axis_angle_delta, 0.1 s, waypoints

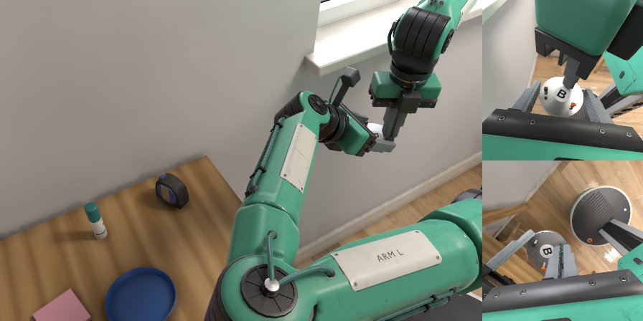R 340 158 1052, 0 1 -100, -60 -80 -1, 5. L 356 183 1044, -14 -85 -51, -99 16 0, 74. Camera -17 772 1645, 56 -40 -73, -58 -81 0

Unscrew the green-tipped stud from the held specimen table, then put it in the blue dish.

right position: 0.0 -0.2 0.0; rotation: -0.01 -0.01 1.00 27.5; gripper: 0.0
left position: 0.0 0.2 0.0; rotation: 0.48 0.86 -0.20 0.2; gripper: 6.4
